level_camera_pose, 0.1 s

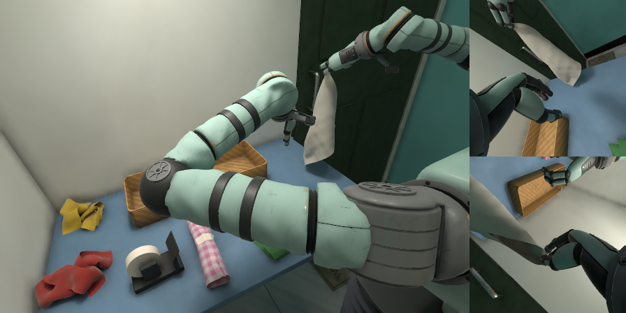R 267 217 753, 0 47 88, -97 20 -11, 0, tips 14 41 102, 18 50 104, 3 43 104. L 123 351 599, 0 99 11, -42 10 -90, 31, tips 13 -17 105, 18 -61 105, 4 -61 105. Base. Camera 1370, -5 56 83, 100 8 0
R567554438500547588403520489000t500500500i500500500m500500500 L531588400500599511458510410031t500500500i500500500m500500500 B500500500

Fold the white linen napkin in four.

R566554440510547588402520500000t501511495i499491497m501497498 L534588397494599513459509409031
